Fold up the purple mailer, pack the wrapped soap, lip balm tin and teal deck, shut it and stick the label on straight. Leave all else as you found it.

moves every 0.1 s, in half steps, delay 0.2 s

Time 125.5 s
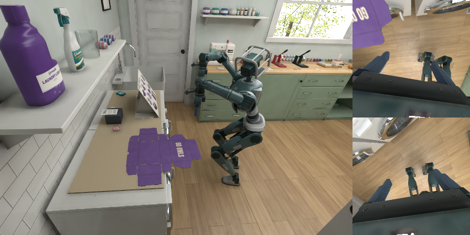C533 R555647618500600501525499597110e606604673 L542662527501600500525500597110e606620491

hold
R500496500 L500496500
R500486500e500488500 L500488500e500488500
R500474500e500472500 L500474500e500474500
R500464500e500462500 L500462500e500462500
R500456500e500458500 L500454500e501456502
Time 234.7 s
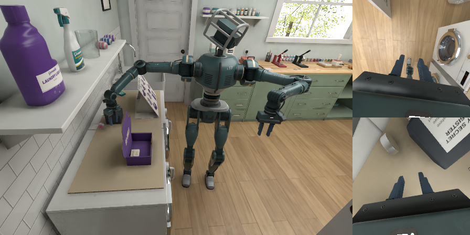C533 R393683516489599503543502590038e440601572 L622646446499599489400499507036e682592498

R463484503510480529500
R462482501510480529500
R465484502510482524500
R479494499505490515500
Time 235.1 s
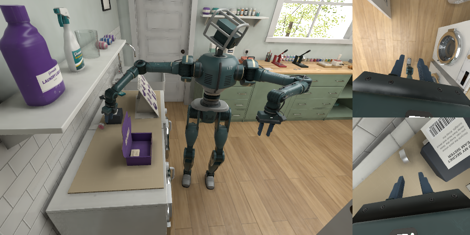C533 R385678517468594508528502596038e440601573 L622646446499599489400499507036e682592498

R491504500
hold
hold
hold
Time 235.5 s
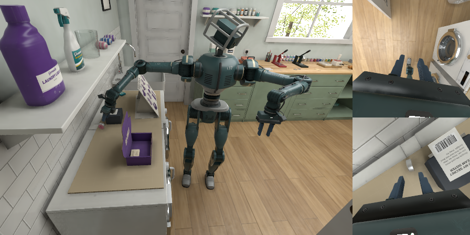C533 R381677517459591509522500598038e440601573 L622646446499599489400499507036e682592498

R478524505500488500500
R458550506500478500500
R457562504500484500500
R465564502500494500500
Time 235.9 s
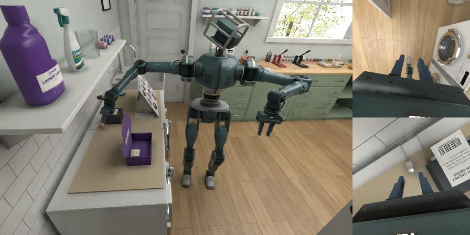C533 R376683518458591506514500599038e439601570 L622646446499599489400499507036e682592498

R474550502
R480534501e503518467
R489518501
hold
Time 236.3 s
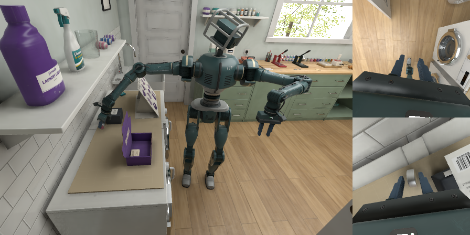C533 R370694518458591505511500599038e440603558 L622646446499599489400499507036e682592498

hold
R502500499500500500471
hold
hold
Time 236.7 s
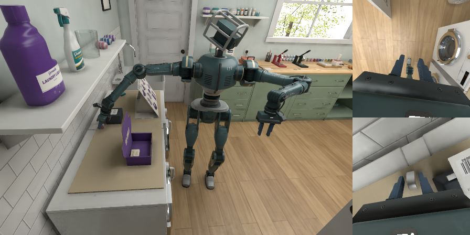C533 R369695518458591504511500599038e440604558 L622646446499599489400499507036e682593498

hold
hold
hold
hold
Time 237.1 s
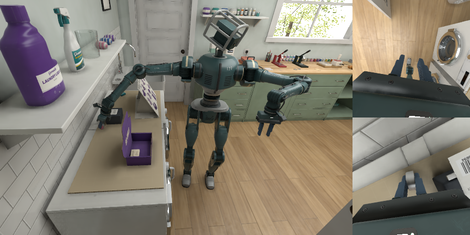C533 R369695518458591505511500599018e440604558 L622646446499599489400499507036e682593498

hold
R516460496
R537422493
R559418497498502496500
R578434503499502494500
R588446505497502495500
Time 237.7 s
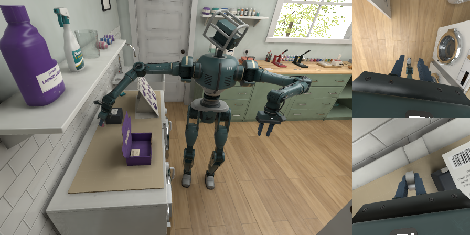C533 R375684517459591504511500599018e439602571 L622646446499599489400499507036e682593498

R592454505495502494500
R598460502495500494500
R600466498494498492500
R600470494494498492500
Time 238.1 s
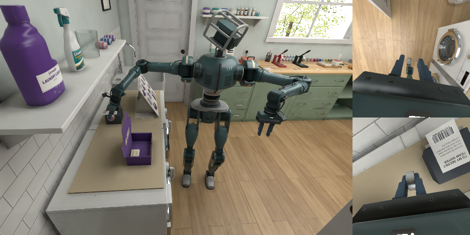C533 R395673518462593502513503599018e442603586 L622646446499599490400499507036e682593498

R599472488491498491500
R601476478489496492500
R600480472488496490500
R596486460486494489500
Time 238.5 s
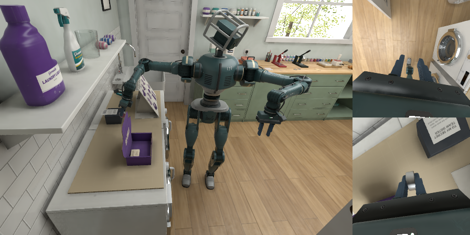C533 R417666516467594495511509599018e444603593 L622646446499599489400500507036e682593498

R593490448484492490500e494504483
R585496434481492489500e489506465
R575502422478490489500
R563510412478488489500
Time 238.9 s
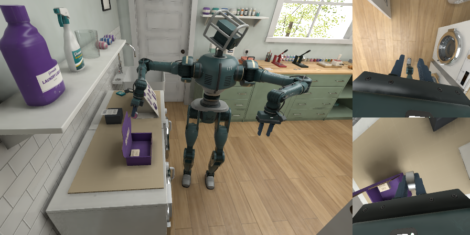C533 R438663505474595482507520598018e443603588 L622646446499599489400500507036e682593498

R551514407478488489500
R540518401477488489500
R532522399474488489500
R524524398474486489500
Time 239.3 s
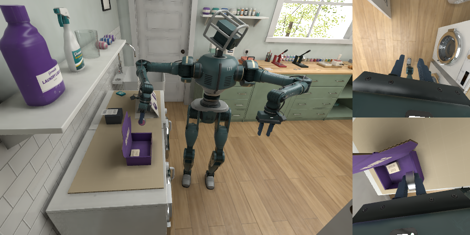C533 R451666485484592465501535594018e440601574 L622646446499599489400500507036e682593498

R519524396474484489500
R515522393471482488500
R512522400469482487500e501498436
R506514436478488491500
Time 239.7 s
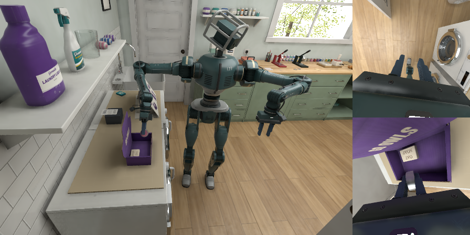C533 R457671462498585447495553585018e439601559 L622646446499599489400500507036e682593498

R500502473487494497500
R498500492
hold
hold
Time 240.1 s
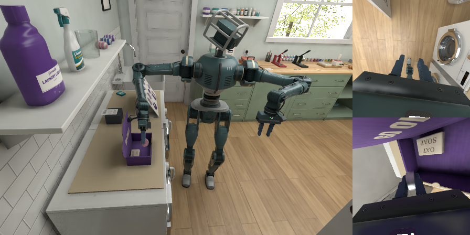C533 R458674451507577436492564576018e440601553 L622646446499599489400500507036e682593498

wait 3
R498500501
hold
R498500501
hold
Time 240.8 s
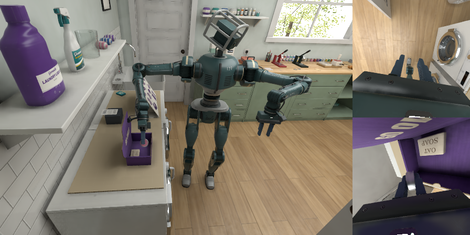C533 R458674451507577436492564576018e440601553 L622646446499599489400499507036e682593498

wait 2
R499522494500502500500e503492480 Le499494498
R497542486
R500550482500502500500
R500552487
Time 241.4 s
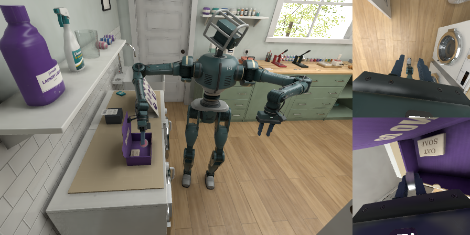C533 R458677450506577436492564576018e441600549 L622646446499599489400499507036e682592498

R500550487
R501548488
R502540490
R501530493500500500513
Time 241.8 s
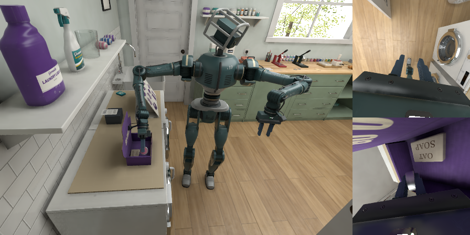C533 R458689446506577436493564576018e443604542 L622646446499599489400499507036e682592498

R499516498
hold
hold
hold
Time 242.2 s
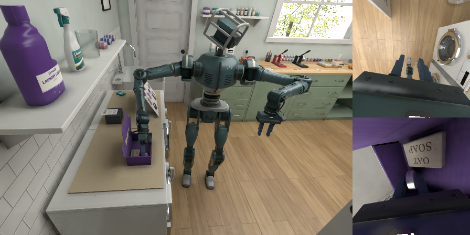C533 R458694445506577436493564576031e444606540 L622646446499599489400499507036e682592498

R500498509
R498498519
R497500524
R498500523
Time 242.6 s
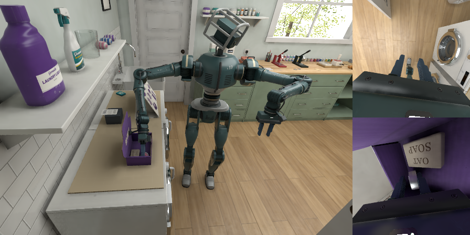C533 R458694447506577436493564576031e443606542 L622646446499599490400499507036e682592498

R498500523
R498496523
R499478521
R501464515
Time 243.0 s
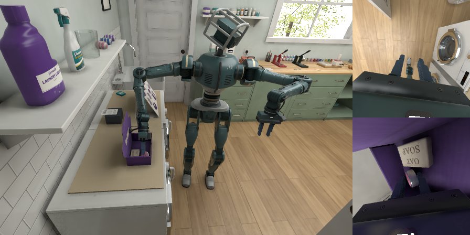C533 R457694452506577436493564576031e442606547 L622646446499599490400499507036e682592498

R499472507
hold
hold
hold
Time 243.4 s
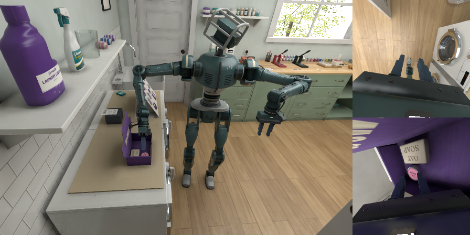C533 R457688455506577436493564576031e441603551 L622646446499599489400499507036e682592498

R499454507
R499410516501498502500
R498406541508490507500
R497426564515480512540
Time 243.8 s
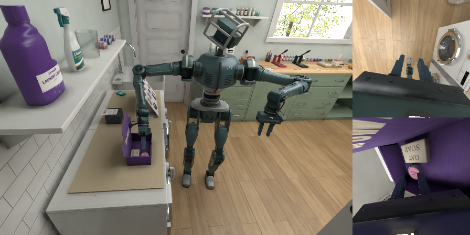C533 R456681456506577436493564576031e440601557 L622646446499599490400499507036e682592498

R494452586521470519540
R488472600523464522540
R478488607523464522540e512506581
R469498608523464520540e516510580
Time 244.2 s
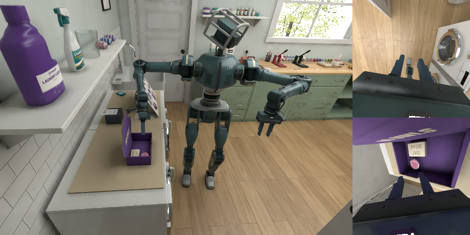C533 R455667471507585447473553581049e440599574 L622646446499599490400499507036e682592498

R459506604522464518540e517508570
R448510596521466519533e517500561
R435514589518466518500e517498552
R424514579518466518500e515500537
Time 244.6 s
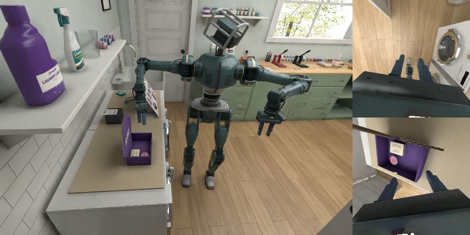C533 R447666494506593463445534576085e443600590 L622646446499599489400499507036e682592498

R413512567515466517500e509498522
R406510554514466515500e504500507
R400510542512468514500
R396508528507468514500
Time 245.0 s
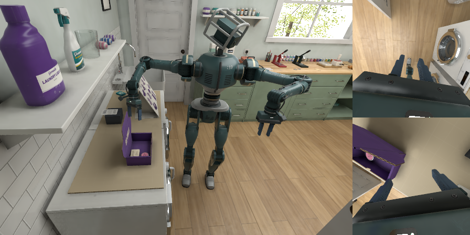C533 R430669511502597476423517562104e446600596 L622646446499599489400499507036e682592498

R393504523503466514500
R394500520501466515500
R397496527496468513500e494508483
R402490536490472512500e501512497
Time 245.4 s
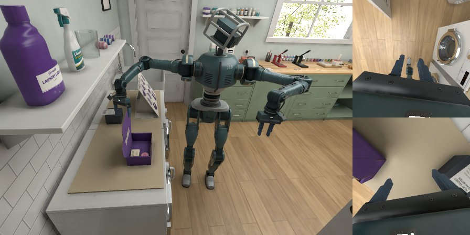C533 R407670518498598480409506540104e444599592 L622646446499599489400499507036e682592498

R408482549488480511500e503510505
R422480553489486510500e504508507
R454488537494492505500
hold
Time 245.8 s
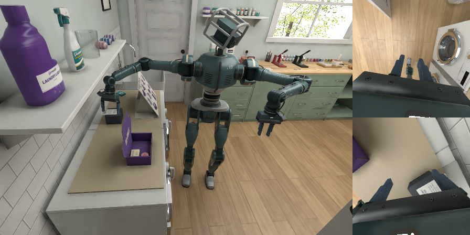C533 R386667527495596473403502522104e444602592 L622646446499599490400499507036e682592498

R499500498
hold
hold
hold
